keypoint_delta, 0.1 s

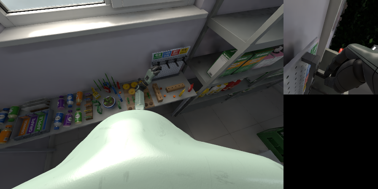R 156 614 622, 84 -6 54, -4 -100 -4, 0, tips 20 48 148, 30 65 150, 9 65 149, -14 52 67. Base. Camera 1679, 0 87 50, 100 0 0

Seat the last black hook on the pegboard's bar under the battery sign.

R500502500501500499501500499t505526489i497485494m499489495r500500500 B500500500
